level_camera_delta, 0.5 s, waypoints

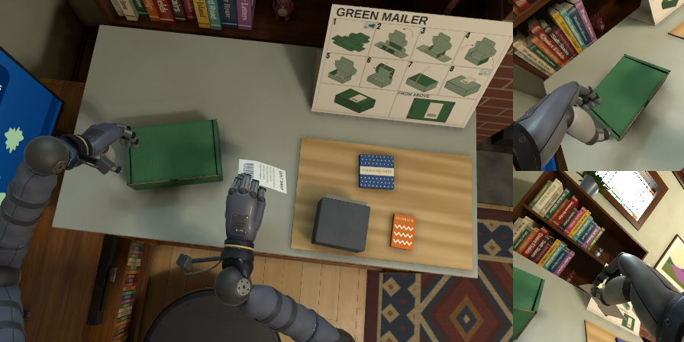R -32 853 187, 10 65 76, 8 -76 64, 0, tips 15 39 124, 16 53 125, 6 44 73, -10 40 65, -21 39 58. L -305 908 257, 15 97 -20, -32 -14 -94, 49, tips 15 -15 124, 21 -79 125, 4 -80 125, -12 -80 122, -27 -82 109. Base. Camera 1214, 0 97 24, 100 0 0

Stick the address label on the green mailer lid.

R454500507500431501501t500500500i500500500m500500500r500500500l500500501 L500500500500500500501t500500500i500500500m500500500r500500500l499500500 B500500500
